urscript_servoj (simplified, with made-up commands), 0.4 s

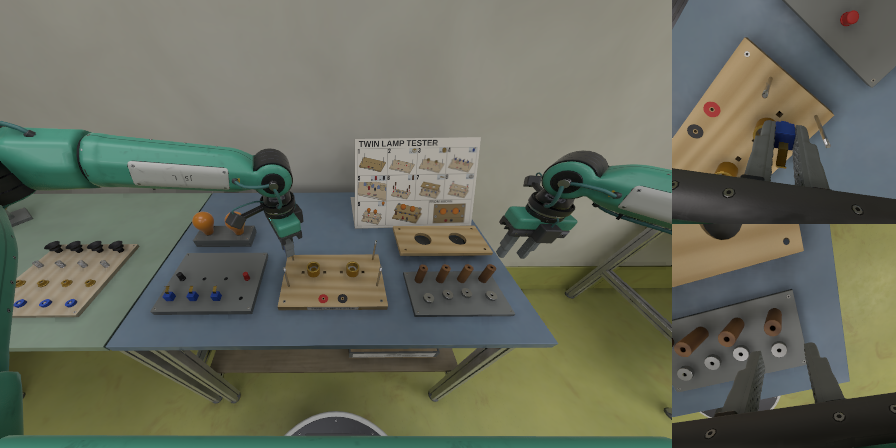R joints 125 73 -126 114 -82 85 -139, 491 -424 141, -1 0 -100, -6 -100 0, 38. L joints 110 35 -109 114 -78 77 15, 508 119 135, -1 0 -100, 86 51 -1, 17. Torso joints 556. Base. Head 0 42. Camera 138 -2 553, 74 0 -67, 0 -100 0
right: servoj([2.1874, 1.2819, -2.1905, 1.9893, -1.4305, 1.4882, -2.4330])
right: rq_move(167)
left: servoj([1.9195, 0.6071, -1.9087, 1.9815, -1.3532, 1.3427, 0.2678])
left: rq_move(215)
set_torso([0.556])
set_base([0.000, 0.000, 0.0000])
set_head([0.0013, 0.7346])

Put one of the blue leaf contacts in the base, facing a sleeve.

right: servoj([2.1893, 1.2829, -2.1896, 1.9909, -1.4297, 1.4898, -2.4320])
left: servoj([1.7947, 0.5285, -1.9410, 1.9196, -1.4711, 1.2626, -0.1830])
left: rq_move(234)
set_base([0.000, 0.000, -0.0007])
set_head([-0.0017, 0.7341])
